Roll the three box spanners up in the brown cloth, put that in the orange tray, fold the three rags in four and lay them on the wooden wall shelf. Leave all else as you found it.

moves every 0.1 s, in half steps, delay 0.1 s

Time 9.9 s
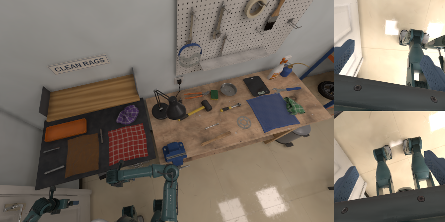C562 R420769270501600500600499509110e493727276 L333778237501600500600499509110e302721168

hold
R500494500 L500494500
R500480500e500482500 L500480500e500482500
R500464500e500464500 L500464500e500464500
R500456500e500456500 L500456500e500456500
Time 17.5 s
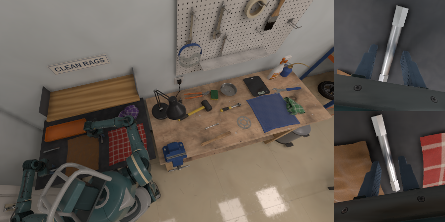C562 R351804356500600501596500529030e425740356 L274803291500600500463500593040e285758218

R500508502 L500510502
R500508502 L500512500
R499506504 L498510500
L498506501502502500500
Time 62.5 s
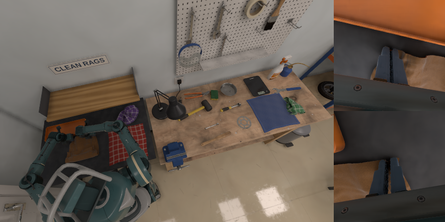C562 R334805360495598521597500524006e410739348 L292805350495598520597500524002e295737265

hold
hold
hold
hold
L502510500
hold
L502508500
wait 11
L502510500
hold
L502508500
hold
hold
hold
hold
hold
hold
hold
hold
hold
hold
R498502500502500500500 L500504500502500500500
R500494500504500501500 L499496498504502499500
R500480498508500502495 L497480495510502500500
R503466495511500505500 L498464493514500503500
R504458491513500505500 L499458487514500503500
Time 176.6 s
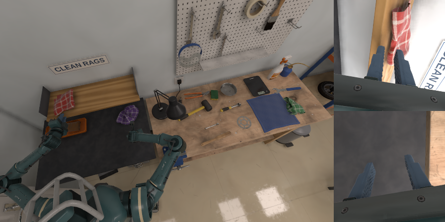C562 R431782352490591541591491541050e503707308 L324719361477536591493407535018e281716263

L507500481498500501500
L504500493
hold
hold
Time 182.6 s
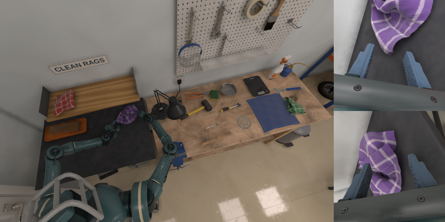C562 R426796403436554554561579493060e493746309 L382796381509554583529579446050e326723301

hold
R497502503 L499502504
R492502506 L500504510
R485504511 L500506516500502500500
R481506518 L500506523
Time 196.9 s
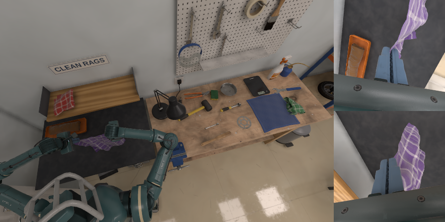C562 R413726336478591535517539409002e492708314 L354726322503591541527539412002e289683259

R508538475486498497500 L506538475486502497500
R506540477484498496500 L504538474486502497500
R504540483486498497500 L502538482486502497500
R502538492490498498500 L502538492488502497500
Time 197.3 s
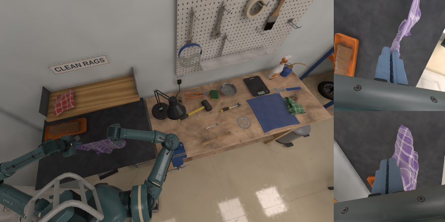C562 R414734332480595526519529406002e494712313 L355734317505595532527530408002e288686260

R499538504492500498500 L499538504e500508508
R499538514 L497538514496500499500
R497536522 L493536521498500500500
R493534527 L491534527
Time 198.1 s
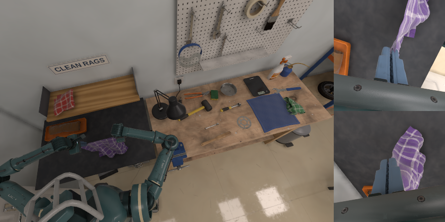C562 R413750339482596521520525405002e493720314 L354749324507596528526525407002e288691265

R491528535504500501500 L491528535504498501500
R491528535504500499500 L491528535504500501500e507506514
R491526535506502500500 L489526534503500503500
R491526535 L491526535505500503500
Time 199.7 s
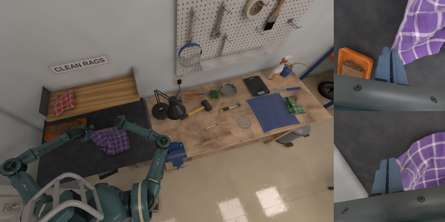C562 R405775369481592535518538409002e483732317 L346774355500592540526538411002e296702280

R492524533506500501500 L492526533506500501500
R495524530506500501500 L490526531506500501500
R494520523 L494518523
R496512516 L497510514504498501500
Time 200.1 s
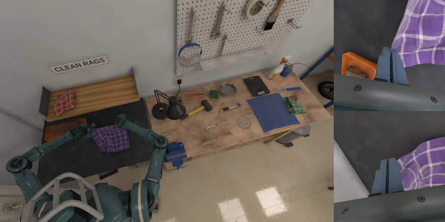C562 R404780377481590539517542411002e479734317 L344780362499590543526542413002e298706283

R499504506502500500500 L499504506
hold
hold
R500500500
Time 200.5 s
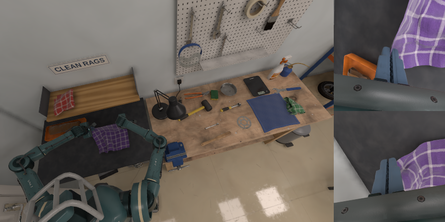C562 R403782379481590540517543412002e477735317 L343781364498589545527544414002e299707284

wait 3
R499504504 L497504503
R499508506 L497508505500500502500
R498514510502500499500 L498514510
R497518514 L498520516501502502500
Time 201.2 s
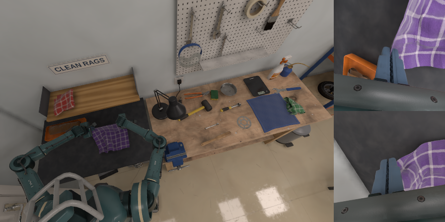C562 R403783379481589540517543412002e477735317 L343783365498590545526543414002e299708285

R496522517 L498524518e512510511
R496524517 L496524517e515508514
R496524517502500499500 L496522517501500502500
R496524517 L496524517
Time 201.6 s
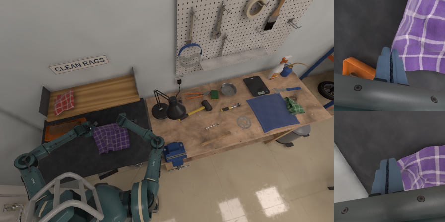C562 R402788383481589541518544412002e474737317 L342788368497589545525544414002e302710287

R494524517 L496524517
R494524517502502500500 L496524517502500500500
R496522517504502499500 L496522517501500502500
R496522517 L496522517501500502500
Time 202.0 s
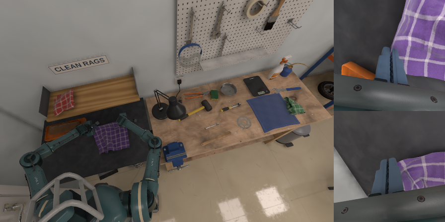C562 R401794387482589543517545413002e470739317 L341793372496589546525545414002e305713290

R496522517 L497522520503500503500
R496520517502500499500 L496522517
R497514514 L495514511
R498510508502500500522 L498508508500500502522
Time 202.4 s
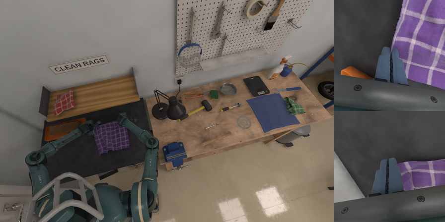C562 R400798391483588544518547413002e465741317 L341798376495588547524547415002e308717292

R499506506500500500500 L498504508
R498502508 L498504508
R497502512 L498504510
R497504514 L497504514
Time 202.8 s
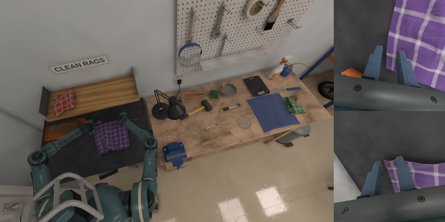C562 R399799393483588544518547413024e463741317 L340799378494588547524547415024e309719293

R496504517 L496504517
R495500519 L496502517
R493496519 L496498517
R496494516 L496494516
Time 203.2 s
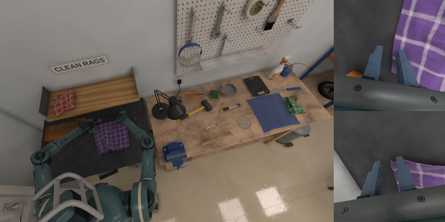C562 R399800396483588544518547413024e458741317 L339799382494588547524547415024e311720294

R500488508502500500500 L498486510502500500500
R502480499504500501500 L499480498
R504470483502500500500 L500468484502500500500
R506462468498500500500 L501460469500500500500e475460484
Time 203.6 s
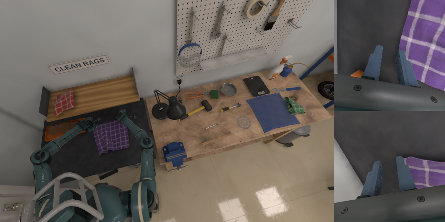C562 R399795396483587545518548414024e459739317 L339795382494588548524548415024e310718293

R507462454493500496500 L507462456494500499500
R508466444489500495540 L513468448488500499540
R507474440485498494540 L515474442484500498540
R505478437485498494540 L515478440482500498540
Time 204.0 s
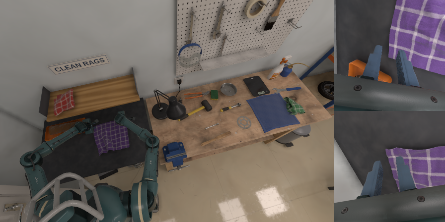C562 R400788387485590540519543412024e466736318 L341788372495590543524543413030e306712290

R504486433483500496540 L517486438483502496536
R503492431481500495540 L520494435483502496500e485484486
R501498430481498495540 L520498435481500495500e487484486
R499500430481498495539 L520500435481500495500e487488486
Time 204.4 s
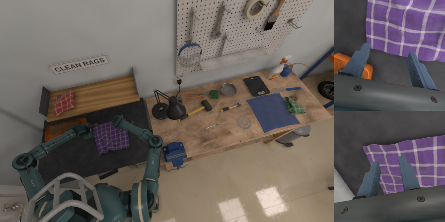C562 R401785372488595528521530407036e471734318 L345785358497595531524530408066e302708287

R499502432481500495500 L520500437481502495500e490490489
R499500438483500496500 L517500440483502496500e492494492
R501502453486500497500 L514500454486500497500
R501502469490500498500 L509500471490500498500
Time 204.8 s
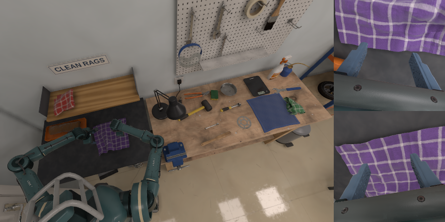C562 R400786358491598516522517404071e473735318 L348785345501598518524517404071e299706284

R500500485
L500500498
L500500500
hold
L500502500
R499506496498498500500 L501506496498498500500
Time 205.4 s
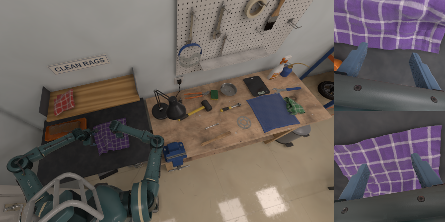C562 R401786355492599513522514404070e473735318 L349785342502599514524514404071e299706284

R498512491497498497500 L504512491496494501500
R499522481493500494500 L509520482493490502500
R496530474491500494500 L510528476489488501500
R497534472491500494500 L513534472488488499500
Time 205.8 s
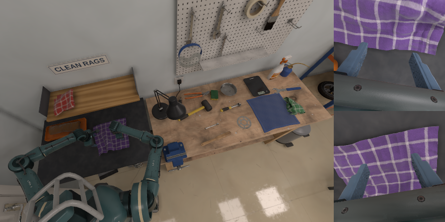C562 R400788353494599510523511403070e472736318 L350788340500599512528511405071e300707285

R496538474491500494500 L513538474488488499500
R497540479491498496500 L510540478490488500500
R496540484493498496500 L506542483494490500500
R496540491 L504542491496494501500
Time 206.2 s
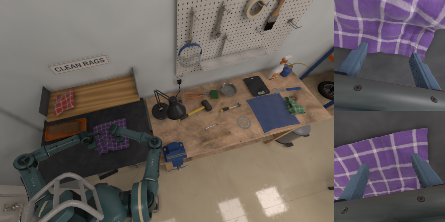C562 R399796347498600503524503403070e470739317 L353796335500600503537503407071e301711287

R498538493498500500500 L503540497498496500500e512518511
R500530498498500500500 L500530498498498500500e510510509
R500520498 L500518498
L500508498500498500500
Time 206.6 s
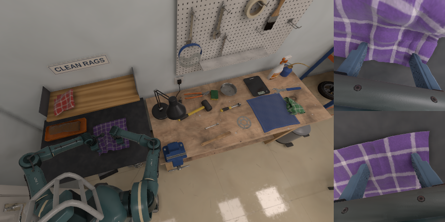C562 R399804346500600500524500403070e468743316 L353804333500600500540500408071e303714289

R498502500 L500502500
hold
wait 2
L500502500
R500502500
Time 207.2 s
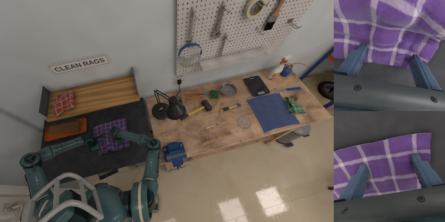C562 R399806346500600500525500403070e467744316 L353805333500600500541500409071e304715289

R500504500 L500504500
R500506500 L500504500
R500506498 L499504498500502500500
R503506497 L497504497500504500500
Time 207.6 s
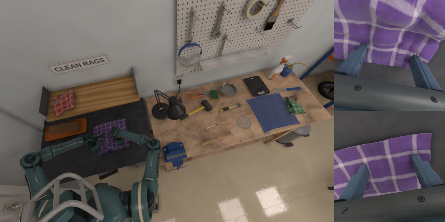C562 R399806346500600500525500403070e467744316 L353805333500600500541500409070e304715289

R504504493 L491504494500506500500
R505504489 L488504491500508500500
R503504486 L486504488500510500500
R503504486500502500500 L484504488500510500500
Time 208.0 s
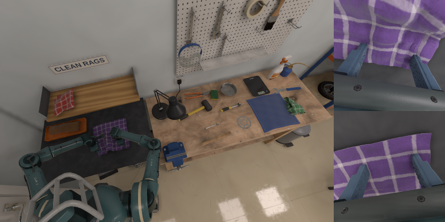C562 R399806344500600500525500403070e468744316 L352805332500600500537500407071e302715288

R505504487 L484504488500510500500
R505504487 L484504488500510502500
R505504487 L484504488500510502500
R505504487 L484504488500510500500
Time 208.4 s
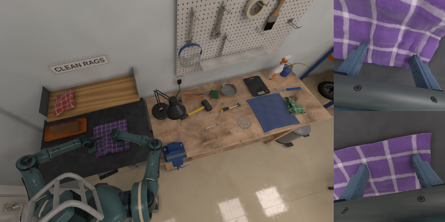C562 R400806342500600500524500403070e470744315 L349805330500600500530500405071e299715286

R505504489 L484504488500508500500
R505504489 L486504488500508500500
R504504491 L490504491500508500500
L493504494
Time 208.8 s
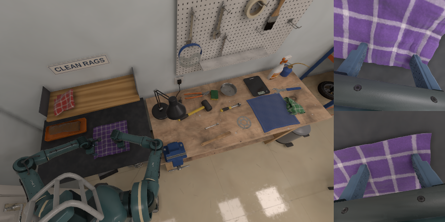C562 R401806339499600500524500403070e472745315 L346805327501600500523500403071e296715283

L495504497
hold
hold
hold
R500498500500500498500 L498498500
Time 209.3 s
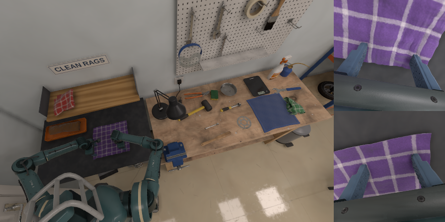C562 R401806338500600500524500403070e472745315 L346805327501600500522500403071e296715282

R501492502 L498490501
R501484513 L496480507500500502500
R503478521 L495474513
R503480528 L492482523
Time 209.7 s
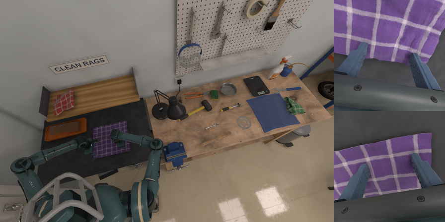C562 R401804340500600500524500403070e472744315 L345802328500600500522500402071e296714282

R503486536500500500470 L488490532500500500470
R504494542 L487496536
R504498542 L486498538500498500500
R504504540 L489502536
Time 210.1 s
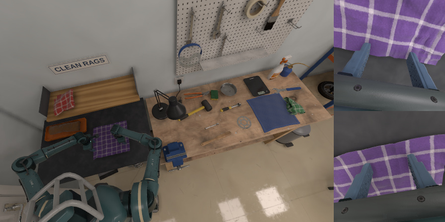C562 R402801348500600500524500403055e470741316 L343800335500600500522500403057e297713283

R503510538 L490506532
R502516532 L492516525
R500520523 L494526515e515510514
R501520513 L496524507
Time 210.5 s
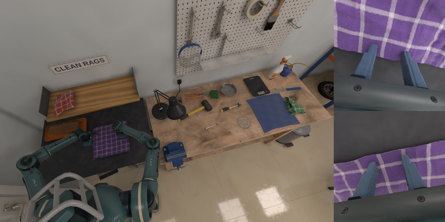C562 R403804356500600500524500403040e466741317 L341804341500600499523499403041e301716287

R501516504 L499514504
R500510500 L500508500
hold
hold
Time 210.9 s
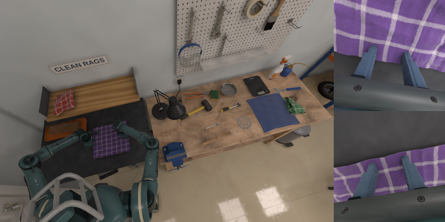C562 R403806357500600500524500403041e465742316 L340805342500600500523500403041e301717287

hold
L500504500
R500506500 L500506500
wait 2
R500508500 L500508500
R500508500500500500493 L500508500500498502493
hold
L500508500500500500500
R500508500 L498506500
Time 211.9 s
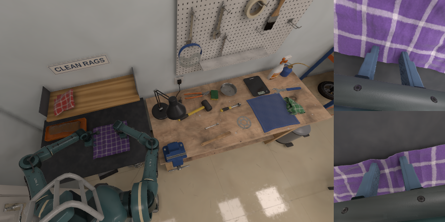C562 R403806357500600500524500403034e465742316 L341806342499600500524500403034e301717287

R500508500500500500494 L498508500498500500494
hold
hold
hold
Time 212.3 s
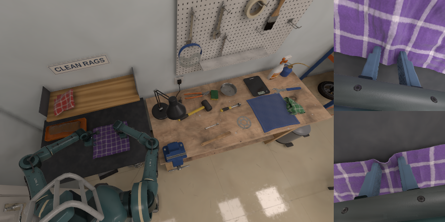C562 R403806357500600500524500403028e465742316 L340805342500600500524500403028e301717287

R500508500500500500493 L500508498500500500494
hold
L499508498
hold
R500508500500500500494 L499508498498500500493
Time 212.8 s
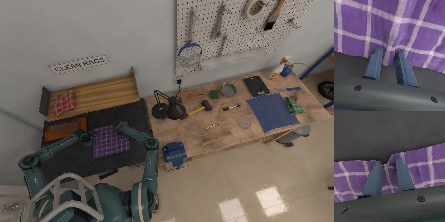C562 R403806357500600500524500403022e465742316 L340805342500600501524501403022e301717287

hold
hold
hold
R500506500500500500492 L498508500498500501492
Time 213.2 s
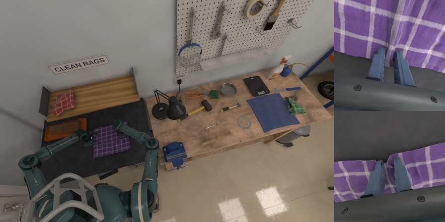C562 R403806357500600500524500403016e465742316 L341805342500600500524500403016e301717287

R500508500500500500492 L498508500498500501492
R502508500
R502508500498500500495 L499508498500500500495
hold
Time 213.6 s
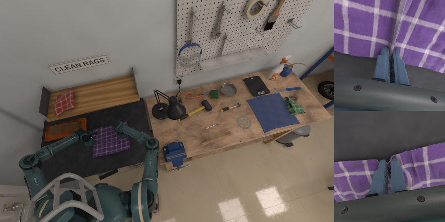C562 R403806357500600500524500403003e465742316 L340805342500600500524500403003e301717287

hold
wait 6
R502500500502500499500 L499502498
R501492502504500499500 L498492500502500500500
R501474504508500502500 L500474502506500501500
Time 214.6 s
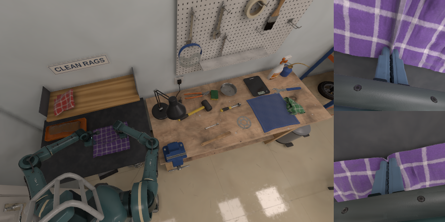C562 R403806357501600501524501403002e465742317 L340805342500600500523500403003e301717287

R500458506510500502500 L499458504510500502500
R500452508512500503500 L498452508512500503500
R498452510514500503500 L497452512512498503500
R496452516514500503500 L495452513514498503500e491470487
